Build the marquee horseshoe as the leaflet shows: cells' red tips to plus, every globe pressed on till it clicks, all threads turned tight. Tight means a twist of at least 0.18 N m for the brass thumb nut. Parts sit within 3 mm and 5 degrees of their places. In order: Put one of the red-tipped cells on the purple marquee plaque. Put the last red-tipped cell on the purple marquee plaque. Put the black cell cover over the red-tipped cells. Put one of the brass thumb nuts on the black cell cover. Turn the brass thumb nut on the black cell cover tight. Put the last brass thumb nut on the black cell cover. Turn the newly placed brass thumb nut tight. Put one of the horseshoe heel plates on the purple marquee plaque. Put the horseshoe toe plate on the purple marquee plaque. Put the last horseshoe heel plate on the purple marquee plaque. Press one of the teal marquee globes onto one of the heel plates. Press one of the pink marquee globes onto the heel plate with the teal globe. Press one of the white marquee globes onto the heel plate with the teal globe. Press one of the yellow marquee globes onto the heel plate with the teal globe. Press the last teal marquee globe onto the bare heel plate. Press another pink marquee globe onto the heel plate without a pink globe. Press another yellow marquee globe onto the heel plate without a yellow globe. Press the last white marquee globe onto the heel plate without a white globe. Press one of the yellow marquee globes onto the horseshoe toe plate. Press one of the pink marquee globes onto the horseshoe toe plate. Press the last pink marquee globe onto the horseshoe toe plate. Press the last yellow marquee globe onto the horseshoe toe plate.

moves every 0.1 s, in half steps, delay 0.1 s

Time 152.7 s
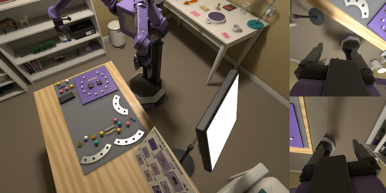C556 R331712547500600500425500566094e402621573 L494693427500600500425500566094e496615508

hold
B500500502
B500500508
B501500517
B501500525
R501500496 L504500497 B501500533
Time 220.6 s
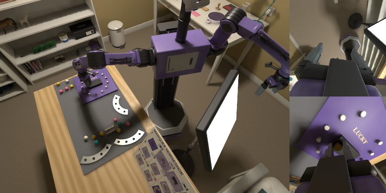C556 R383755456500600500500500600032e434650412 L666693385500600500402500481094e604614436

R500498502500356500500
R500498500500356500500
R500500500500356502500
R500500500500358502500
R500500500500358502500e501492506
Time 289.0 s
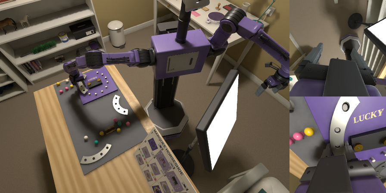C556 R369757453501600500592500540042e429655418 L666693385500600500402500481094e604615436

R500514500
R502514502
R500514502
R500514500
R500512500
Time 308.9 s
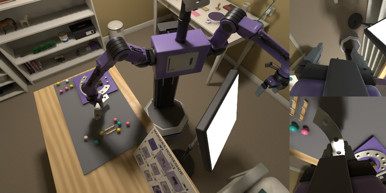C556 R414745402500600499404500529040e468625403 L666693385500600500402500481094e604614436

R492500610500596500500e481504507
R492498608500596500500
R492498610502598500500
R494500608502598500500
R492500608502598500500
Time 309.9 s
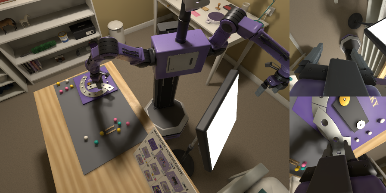C556 R411745445500600499508501600040e454629409 L666693385500600500402500481094e604615436

R493502625502590500500
R493510628500574500500e429548539
R492520623500554500500e424564536
R493536598502532500500e432572529
R494548568502516502500e443570523
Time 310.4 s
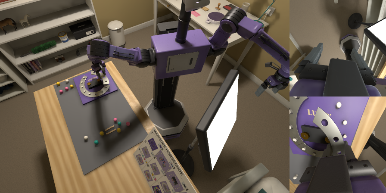C556 R409746470501600499565500576040e440637416 L666693385500600500402500481094e604615436

R497546537e462552514
R500536516
R501520506
hold
hold
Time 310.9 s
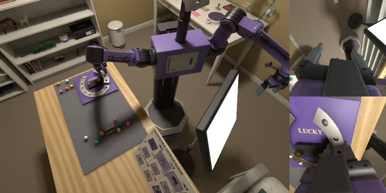C556 R409754481500600500573500568039e432647420 L666693385500600500402500481094e604614436

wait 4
R502500500
R504502499
R504506497
R504510499
R502512500
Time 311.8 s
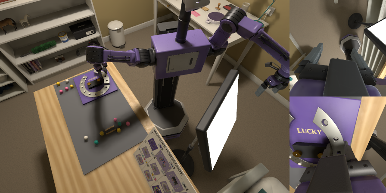C556 R409755481500600500573500569039e432647420 L666693385500600500402500481094e604614436

R500514500
R500514500
R500514500
R500514500
R500514500e494514499
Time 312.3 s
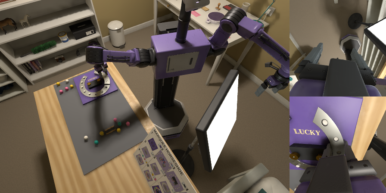C556 R409758481500600500573500569039e431649421 L666693385500600500402500481094e604614436

R500514500e494516499
R500512500e495518495
R500510500e495516497
Re497512496
hold
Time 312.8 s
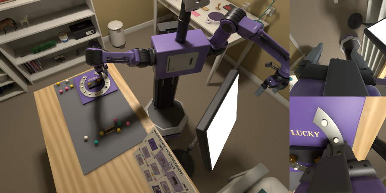C556 R409761481500600500573500568039e430652420 L666693385500600500402500481094e604615436

hold
hold
R502504500500500498510
R502504500500500498508
hold
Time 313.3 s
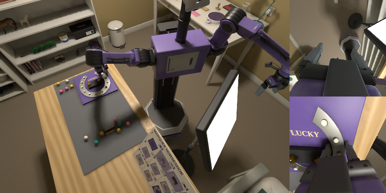C556 R409761481500600500573500568047e429652420 L666693385500600500402500481094e604615436

hold
R500498500
R500484500
R500468500
R500442500
R503426493500500500492
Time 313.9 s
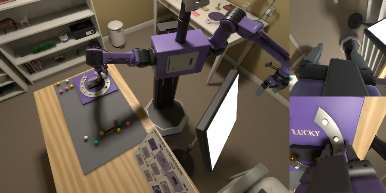C556 R409758481501600500573500568047e430652419 L666693385500600500402500481094e604615436

R507426467
R512440435
R520462402
R524478379
R531490368e589460432
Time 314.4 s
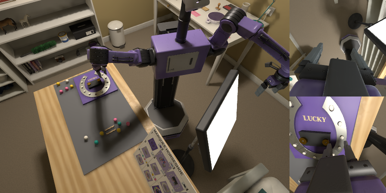C556 R411746470500600500573500568039e440642411 L666693385500600500402500481094e604615436

R534496363e595466435
R538500363e598472441
R542500362e601474448
R544500364e605478456
R546500366e606480464
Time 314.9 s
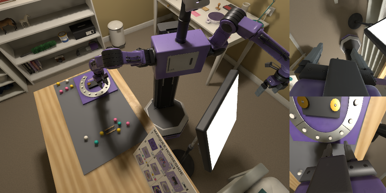C556 R418745442500600500573499569039e460635398 L666693385500600500402500481094e604615436

R548500365e605486470
R553500367e606488476
R555500366e603492482
R557500368e599496487
R559500370e596500492
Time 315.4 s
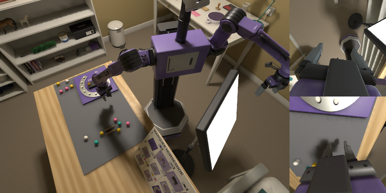C556 R429745414500600501573499569039e482632391 L666693385500600500402500481094e604615436

R563500369e592504496
R565500371e587506501
R568502372e579510502
R567510379e567516500
R562524389e549522493
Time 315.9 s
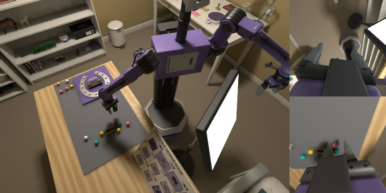C556 R440745390500600501573499569039e502633390 L666693385500600500402500481094e604615436

R552540413
R537548438
R521544464
R509534482
hold
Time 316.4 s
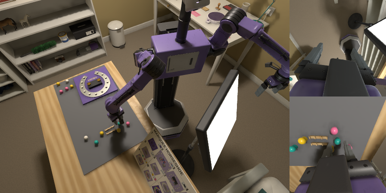C556 R450753373500600501573499568039e508638387 L666693385500600500402500481094e604614436

R502508498
hold
hold
hold
R498510500
R496520503500500502500
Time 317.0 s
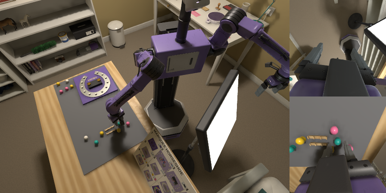C556 R450755372501600500573500569039e507639386 L666693385500600500402500481094e604614436

R498534502
R498540500e489524483
R500536500e490522485
R500526500e492518489
Re495506495
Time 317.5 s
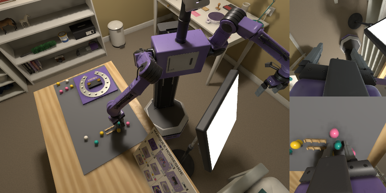C556 R450762373500600500573500569039e505643383 L666693385500600500402500481094e604615436

hold
hold
hold
R500500500500500500460
hold
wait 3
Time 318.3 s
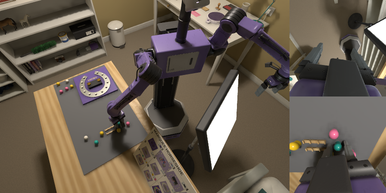C556 R450763373500600500573500569039e504644382 L666693385500600500402500481094e604615436

hold
hold
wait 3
R500488500
R498472500
R495442505e522468523
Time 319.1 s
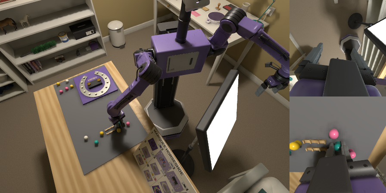C556 R450762373500600500573500569024e504644383 L666693385500600500402500481094e604615436

R490416512e525458533
R472408527e513454534
R450416546e492458529
R427442568e462470514
R411466582e436482502
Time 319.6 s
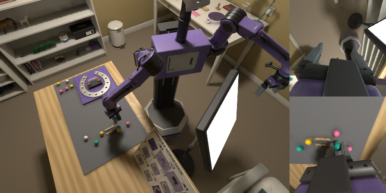C556 R445746377500600500573501569024e507636389 L666694385500600500402500481094e604614436

R402486590e416492494
R399496592e406500494
R399498594e400506497
R399500594e397508501
R399500594e396512506
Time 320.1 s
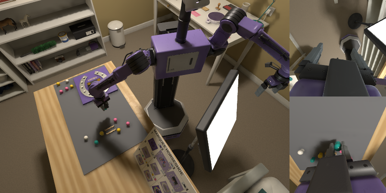C556 R427743394500600500573500569024e490633389 L666693385500600500402500481094e604615436

R397502594e395516512
R397500594e395520518
R397500594e396522524
R399500594e398526532
R399500594e398528538
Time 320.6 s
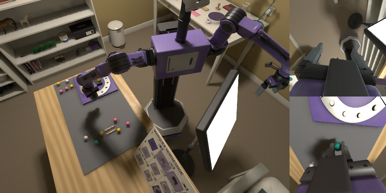C556 R404743415501600500573500569024e468636392 L666693385500600500402500481094e604614436

R399502594e401532543
R399504594e404538547
R402514590e408544550
R411524580e417548551
R431538563e430548545
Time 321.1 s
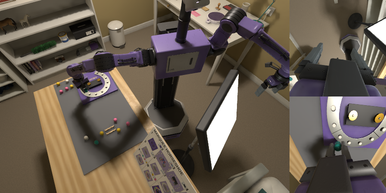C556 R383744435501600500573500569024e447643401 L666693385500600500402500481094e604614436

R452546544e447542534
R473544522e465532522
R487534508e479522511
R496520501
hold
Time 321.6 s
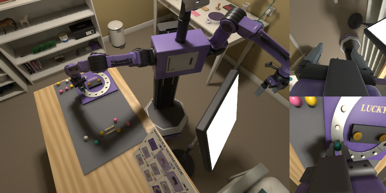C556 R375752442500600500573500569024e437651407 L666693385500600500402500481094e604614436

R500502500
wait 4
R502502500
R502504500498500498500
R502510500
R502514500
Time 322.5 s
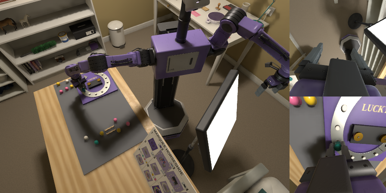C556 R375753442500600500573500569024e436652408 L666693385500600500402500481094e604614436

R502518500500500500500
R500520500
R500520500
R500520500
R500522500
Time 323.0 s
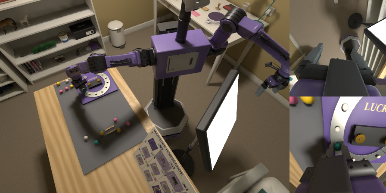C556 R375757442500600500573500569024e435653408 L666693385500600500402500481094e604614436

R500526500
hold
hold
R500514500
R500506500
R500502500
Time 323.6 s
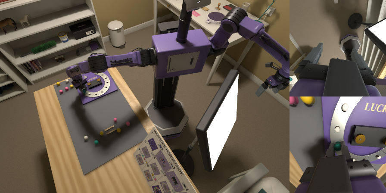C556 R375757442499600500573501569024e435654409 L667694385499600500402499481094e604614436

R500498500
hold
hold
hold
R500498500500500500514
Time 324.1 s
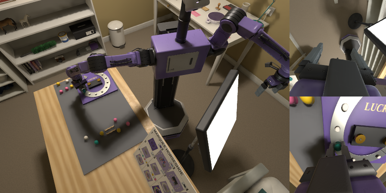C556 R375757442500600499573500569024e435653409 L666693385500600500402500481094e604614436

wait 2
R502500500
R502492500
R500478500
R505460495
R514444488500502500500
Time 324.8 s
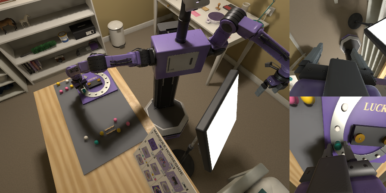C556 R376756442500600499573500569038e435652408 L666693385500600500402500481094e604614436

R538444468500506500503
R564454444500512500500
R587472420500518498500e584458441
R599486408502522498500
R607494403502524498500
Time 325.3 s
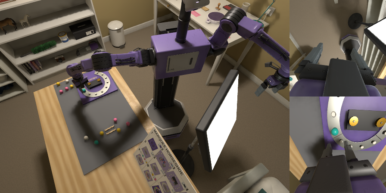C556 R384746434499600499577501564041e446644402 L666693385500600500402500481094e604614436

R609498403500526498500
R609500403500526498500
R609500403500526498500e609478461
R610502400500526498500
R610502400500526498500
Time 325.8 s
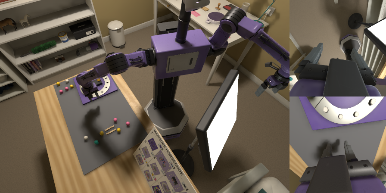C556 R406745414500600500587500550041e467637391 L666693385500600500402500481094e604615436

R610502400500526498500
R609500403500526498500e614492491
R607504405500526498500e609498496
R603514408500524500500e599506497
R589530420500520500500e572512495
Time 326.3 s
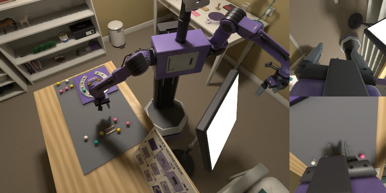C556 R428745393500600500595500533041e491635387 L666693385500600500402500481094e604615436

R567546437e543520489
R544550459498508498500e514524486
R523544476498504498500
R511530490
hold
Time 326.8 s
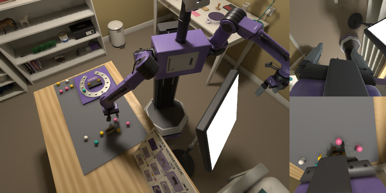C556 R442753381500600500597500523041e501639385 L666693385500600500402500481094e604615436

hold
hold
hold
hold
R500510500
R500522500
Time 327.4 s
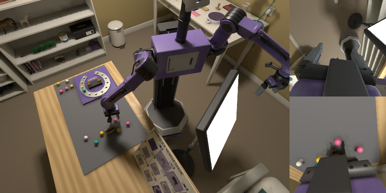C556 R442755380500600500597500523041e500639385 L666693385500600500402500481094e604615436

R500534498
R500538498
R500534498
R500526500
hold
